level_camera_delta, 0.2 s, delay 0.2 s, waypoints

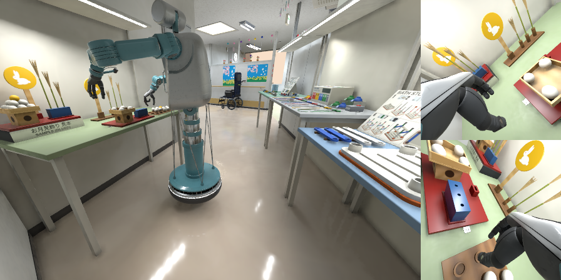R -556 199 1431, 9 100 3, -97 10 -22, 24, tips 16 20 124, 15 74 125, 6 44 74. L -684 84 966, 0 100 1, 93 0 -36, 56, tips 15 -11 124, 21 -82 125, 4 -82 125. Base. Camera 1036, -1 37 93, 100 1 0

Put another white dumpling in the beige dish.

R511518555499504507499t500500500i500499500m499499499 L499499500500500500501t500501500i500500500m500500500 B500500500
